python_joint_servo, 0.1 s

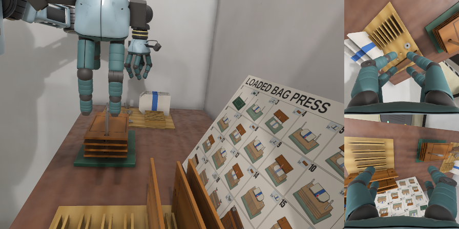R joints 94 69 -84 104 113 -88 -59, 449 -247 265, -4 37 -93, -10 92 38, 107, tips 19 -62 131, 19 61 131, -19 61 131, -19 -61 131. L joints 71 67 -65 102 -99 100 -92, 472 351 201, 1 6 -100, -57 -82 -6, 18, tips 19 17 131, 19 -17 131, -19 -18 131, -19 18 131. Torso joints 740. Base. Camera 517 -639 333, 10 96 -27, 99 -7 10
right.servo_j([1.641, 1.202, -1.462, 1.819, 1.970, -1.534, -1.033])
right.gripper.move(0.107)
right.move_thumb(0.019, -0.062, 0.131)
right.move_index(0.019, 0.061, 0.131)
right.move_middle(-0.019, 0.061, 0.131)
right.move_ring(-0.019, -0.061, 0.131)
left.servo_j([1.239, 1.165, -1.128, 1.776, -1.730, 1.747, -1.608])
left.gripper.move(0.018)
left.move_thumb(0.019, 0.017, 0.131)
left.move_index(0.019, -0.017, 0.131)
left.move_middle(-0.019, -0.018, 0.131)
left.move_ring(-0.019, 0.018, 0.131)
torso.move(0.740)
base.move(0.000, 0.000, 0.000)

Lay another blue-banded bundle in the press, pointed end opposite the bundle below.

right.move_middle(-0.019, 0.062, 0.131)
right.move_ring(-0.019, -0.062, 0.131)
left.servo_j([1.219, 1.179, -1.132, 1.599, -1.777, 1.699, -1.579])
left.gripper.move(0.020)
left.move_thumb(0.019, 0.018, 0.131)
left.move_index(0.019, -0.018, 0.132)
left.move_middle(-0.019, -0.019, 0.132)
left.move_ring(-0.019, 0.018, 0.132)
